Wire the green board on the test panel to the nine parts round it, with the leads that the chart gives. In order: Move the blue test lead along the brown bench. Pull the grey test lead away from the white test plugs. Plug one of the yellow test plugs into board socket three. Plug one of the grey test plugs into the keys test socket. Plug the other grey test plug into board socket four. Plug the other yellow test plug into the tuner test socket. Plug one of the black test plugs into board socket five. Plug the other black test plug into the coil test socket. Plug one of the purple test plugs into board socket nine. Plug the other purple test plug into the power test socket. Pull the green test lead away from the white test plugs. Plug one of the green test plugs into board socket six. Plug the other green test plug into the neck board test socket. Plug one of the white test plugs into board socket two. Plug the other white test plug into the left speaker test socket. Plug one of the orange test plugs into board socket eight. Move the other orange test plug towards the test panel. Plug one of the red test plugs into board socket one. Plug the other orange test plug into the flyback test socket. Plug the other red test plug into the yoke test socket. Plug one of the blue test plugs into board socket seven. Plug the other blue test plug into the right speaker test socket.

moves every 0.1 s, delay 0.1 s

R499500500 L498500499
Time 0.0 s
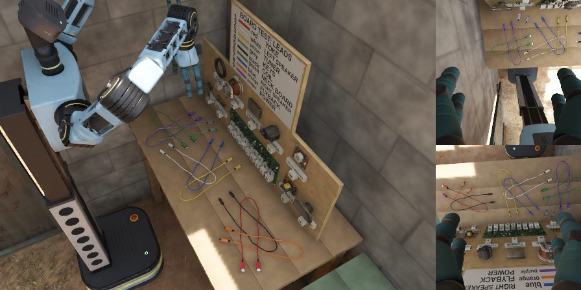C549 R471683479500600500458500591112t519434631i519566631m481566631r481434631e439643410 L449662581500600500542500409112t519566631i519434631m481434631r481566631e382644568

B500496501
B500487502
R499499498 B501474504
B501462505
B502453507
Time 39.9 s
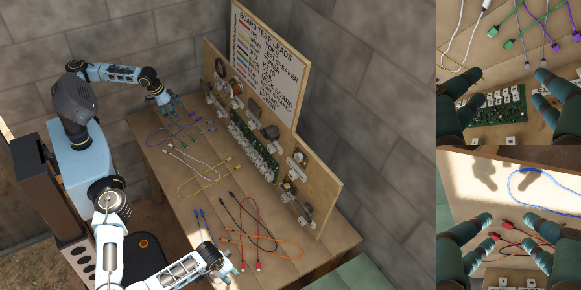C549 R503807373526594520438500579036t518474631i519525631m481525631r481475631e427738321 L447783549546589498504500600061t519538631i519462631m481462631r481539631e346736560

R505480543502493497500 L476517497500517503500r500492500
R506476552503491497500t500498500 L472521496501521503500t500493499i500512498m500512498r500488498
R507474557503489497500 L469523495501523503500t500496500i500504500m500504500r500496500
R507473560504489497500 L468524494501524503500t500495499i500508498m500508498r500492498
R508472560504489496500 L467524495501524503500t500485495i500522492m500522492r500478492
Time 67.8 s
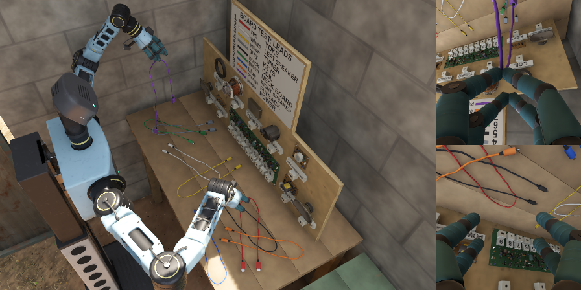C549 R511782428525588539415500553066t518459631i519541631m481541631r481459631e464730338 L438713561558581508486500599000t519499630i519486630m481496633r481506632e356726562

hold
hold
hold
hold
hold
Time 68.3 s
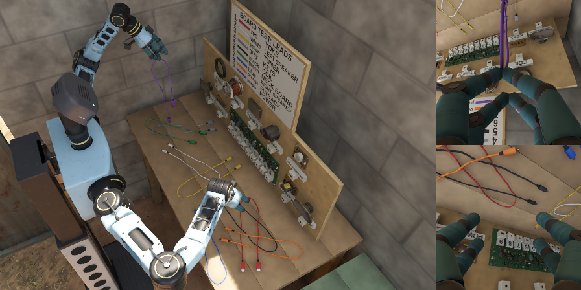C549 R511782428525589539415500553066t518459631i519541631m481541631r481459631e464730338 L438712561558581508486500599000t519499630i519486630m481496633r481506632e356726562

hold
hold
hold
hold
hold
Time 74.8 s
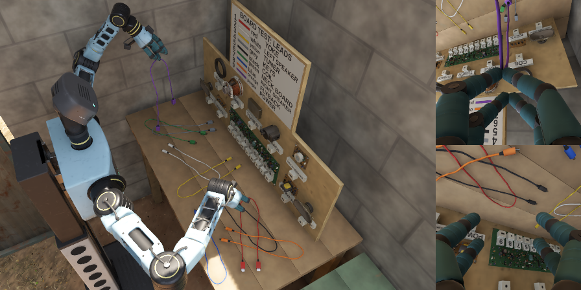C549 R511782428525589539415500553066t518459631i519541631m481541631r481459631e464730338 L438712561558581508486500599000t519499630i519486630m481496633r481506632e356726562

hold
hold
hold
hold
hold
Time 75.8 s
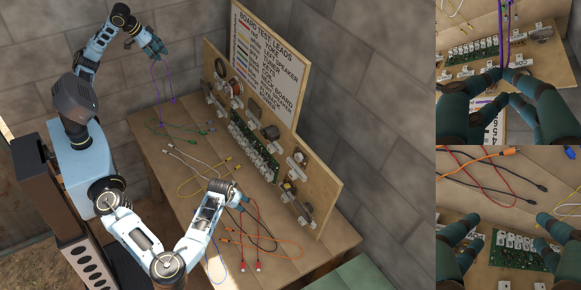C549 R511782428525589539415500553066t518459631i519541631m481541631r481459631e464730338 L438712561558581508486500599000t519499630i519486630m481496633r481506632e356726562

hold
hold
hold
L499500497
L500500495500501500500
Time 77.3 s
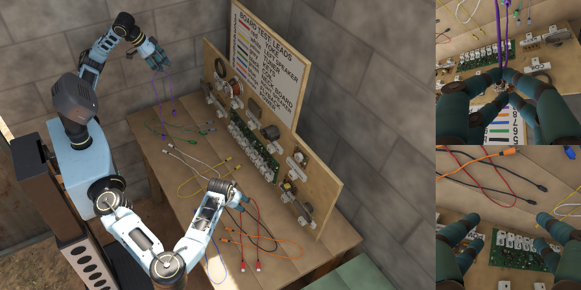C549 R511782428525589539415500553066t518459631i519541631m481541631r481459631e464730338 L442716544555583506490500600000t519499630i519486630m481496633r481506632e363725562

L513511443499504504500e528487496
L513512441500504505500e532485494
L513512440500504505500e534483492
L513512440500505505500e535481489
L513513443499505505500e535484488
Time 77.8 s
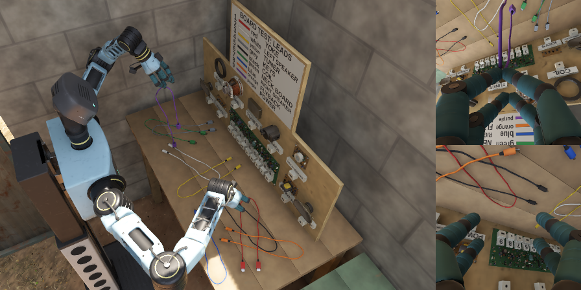C549 R511782428525589539415500553066t518459631i519541631m481541631r481459631e464730338 L447721523550587503495499600000t519499630i519487630m481496633r481506632e375721560

L511514447499504505500e535487487
L507516453499504505500
L504518459499503505500
L500520466499503506500
L497521473499503507500
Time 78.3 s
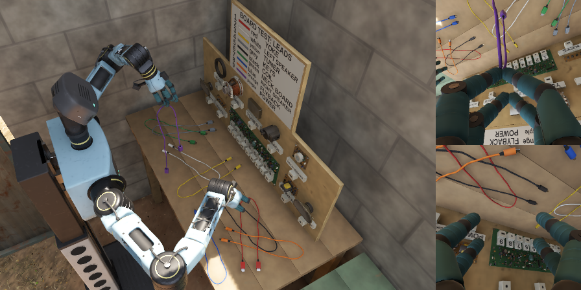C549 R511782428525589539415500553066t518459631i519541631m481541631r481459631e464729338 L452726504544590501499499600000t519499630i519487630m481496633r481506632e388715555

L493523481500503507500
L490525488500502507500
L486528495500502508500
L482530502500501508500
L478532510500501508500
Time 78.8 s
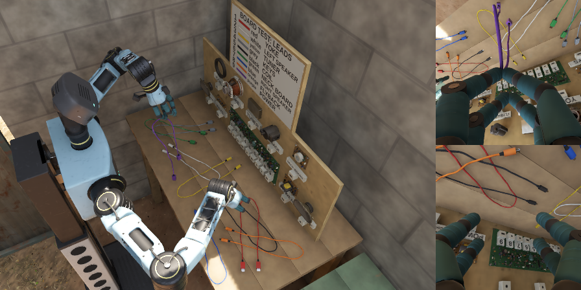C549 R511782428525588540415500553066t518459631i519541631m481541631r481459631e464729338 L450736495535594499503499600000t519499630i519487630m481496633r481506632e394717553

L476534518500500509500
L474536524500500509500
L473536527500500509500
L473537530500500508500
L473537531500499508500
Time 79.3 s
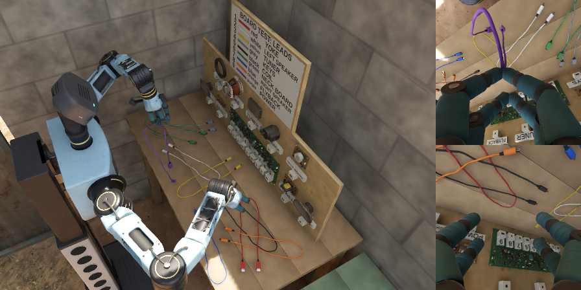C549 R511782428525588540415500553066t518459631i519541631m481541631r481459631e463729338 L441750501524597499504500600000t519499630i519487630m481496633r481506632e385725558

L473538533500499507500
L474538534501499507500
L477538536501499506500
L479538538501499506500
L480538539500499505500
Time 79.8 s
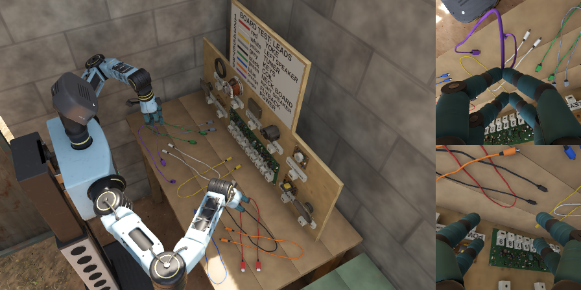C549 R511782428525588540415500553066t518459631i519541631m481541631r481459631e464729338 L431765514515599499503500600000t519499630i519487630m481496633r481506632e367732562

L480538540501498504500
L478538540
L476539540501498502500
L474538538
L472539537501498500500
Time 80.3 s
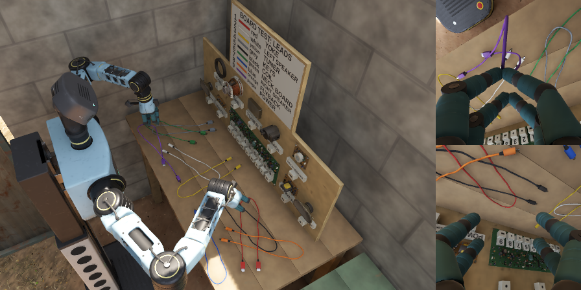C549 R511782428525588540415500553066t518459631i519541631m481541631r481459631e464729338 L424778528510599499501500600000t519499630i519487630m481496633r481506632e348734561

L472538536501498499500
L473539536501498498500
L475538536501498498500
L477538537501498497500
L478537536501498496500
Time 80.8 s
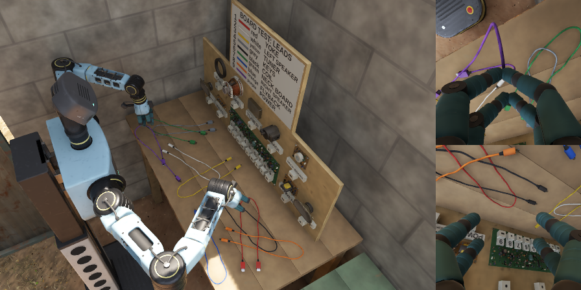C549 R511782428525588540415500553066t518459631i519541631m481541631r481459631e464729338 L414796544511599500498500600000t519499630i519487630m481496633r481506632e333731555

L479536535501498495500
L480535532501498495500e485497491
L481534530501499495500
L483532528501499495500
L484529525501499496500
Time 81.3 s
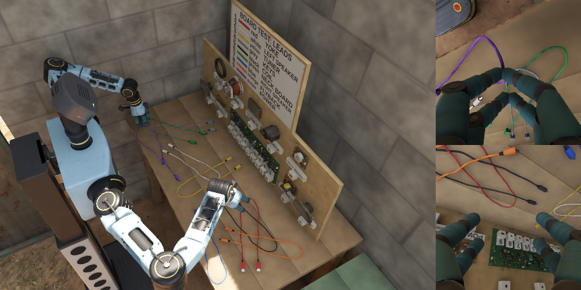C549 R511782428525588540415500553066t518459631i519541631m481541631r481459631e464730338 L406810558517599500496500600000t519499630i519487630m481496633r481506632e326728551

L487525522501499496500
L489522518501499497500
L491519515501499497500
L492516511501500497500
L494513509
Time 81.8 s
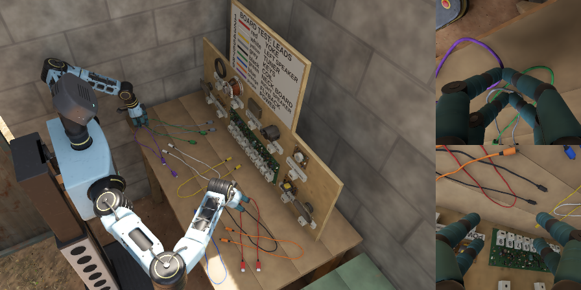C549 R511782428525588539415500553066t518459631i519541631m481541631r481459631e464730338 L402820567522598501495500600000t519499630i519487630m481496633r481506632e325728551

L495510507500500498500
L496507504
L497505503
hold
hold
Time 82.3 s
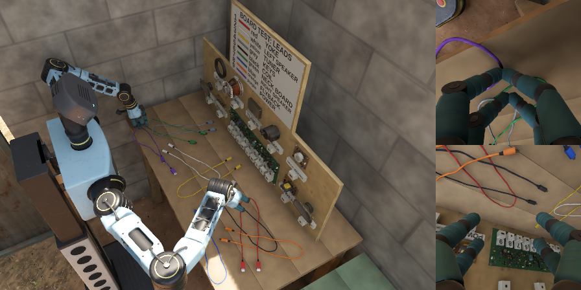C549 R511782428525589539415500553066t518459631i519541631m481541631r481459631e464730338 L400825569524597501495500600000t519499630i519487630m481496633r481506632e325729551

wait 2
Lt500494496i500513494m500517490r500484491
Lt500506500i500504498m500503496r500497496
Lt500517500i500494500m500487498r500511498
Lt500521501i500489501m500481499r500516499
Lt500518501
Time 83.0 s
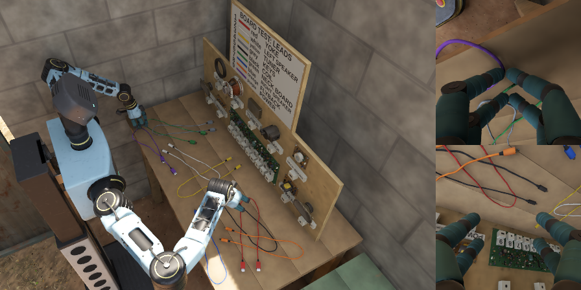C549 R511782428525589539415500553066t518459631i519541631m481541631r481459631e464730338 L400825570524597501495500600006t519509630i519486630m481491631r481510630e326729551

Li500493501
Lm500496500
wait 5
L500498499
L500495499
L499489499
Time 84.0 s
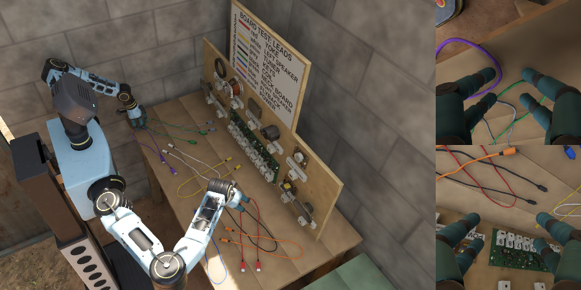C549 R511782428525589539415500553066t518459631i519541631m481541631r481459631e464730338 L400825570524597501495500600029t519523631i519477631m481477631r481523631e326729551

L499483500
L499475499
L499469499
L499466499
L499468500
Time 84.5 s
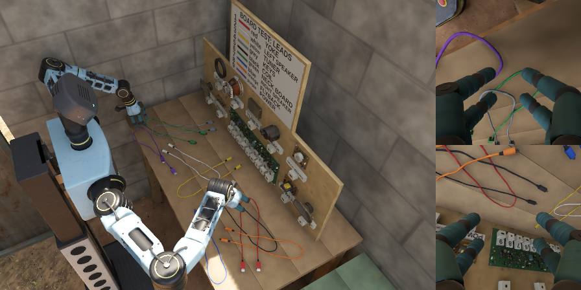C549 R511782428525589539415500553066t518459631i519541631m481541631r481459631e464730338 L400818570524597501495500600029t519523631i519477631m481477631r481523631e323726549

L500473499
L500480499
L499487499
hold
hold
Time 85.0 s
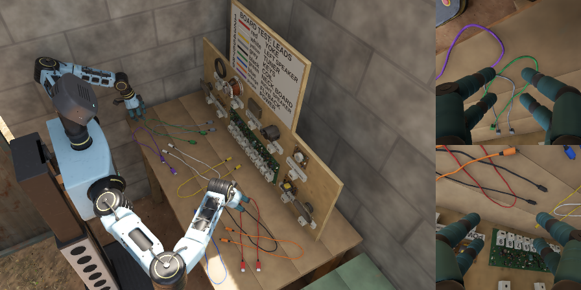C549 R511782428525589539415500553066t518459631i519541631m481541631r481459631e464730338 L400808570524597501495500600029t519523631i519477631m481477631r481523631e320724547

hold
hold
R497500504500501500500t500505500i500494500m500494500r500506500 L504497498500500499500t500506500i500494500m500494500r500506500
R493501510500502500500t500502500i500495500m500495500r500505500 L511494495501500498500t500518500i500482500m500482500r500518500
R486503521499503501500t500512499i500480498m500480498r500520498 L522488490501501496500
R480504532498505501500t500505500i500495500m500495500r500505500 L533482485501502495500r500513500
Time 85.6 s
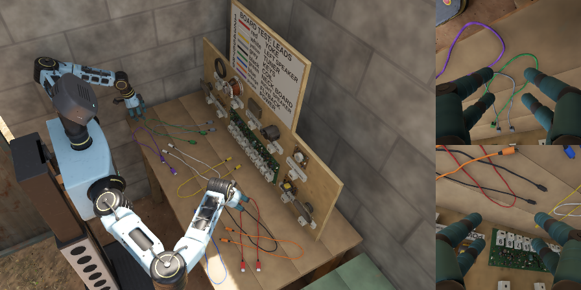C549 R511782429525589539415500553062t518461631i519539631m481538631r481462631e464730339 L400807569524597501495500600035t519526631i519475631m481475631r481525631e320724547

R474506544497507502500t500505500i500496500m500496500r500504500 L544476480500503493500
R469507552497508502500t500507499i500492499m500492499r500508499e535487547 L553472477500503492500
R466508558497509502500t500502500i500501501m500501501r500499501e537485557 L557469475500503491500t500501500
R464508560498509502500t500501500i500501500e534486564 L560467474500503490500m500499500e530516520
R463508560498510502500e530488570 L560467473500503490500
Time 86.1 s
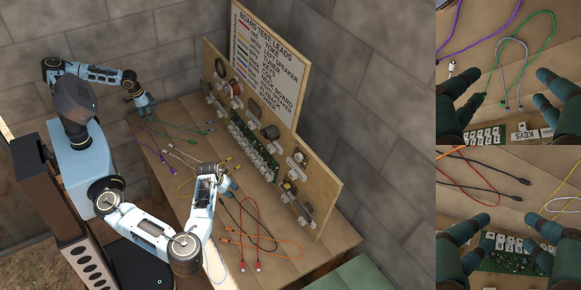C549 R502785446526591533421500561038t518472631i519526631m481526630r481474630e476726352 L418798562533595501498499600065t519541631i519460631m481460631r481541631e326727552

R462508560498510503500m500502500r500498500 L559468473500503490500
R462507560498510503500i500501500 L555469474500503491500
R463507560498509503500 L548473477500503492500
R463508560498509503500 L537478482500502493500
R463507559498509503500e498501577 L526485487499502495500
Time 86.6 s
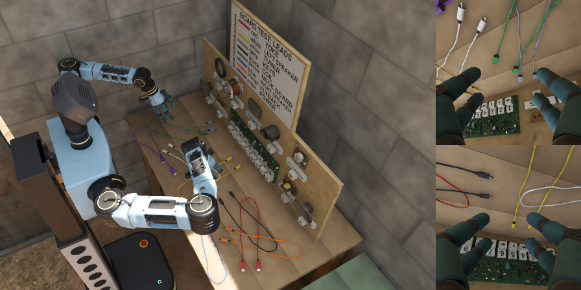C549 R488788470527593526430501571043t518470631i519529631m481530631r481470631e485723381 L440786552543590500502499600065t519541631i519460631m481459631r481541631e340734559

R465507555499509503500e492502572 L515490492
R469506548499508502500 L507495495
R477504536500506502500
R484503524500504501500
R491501513
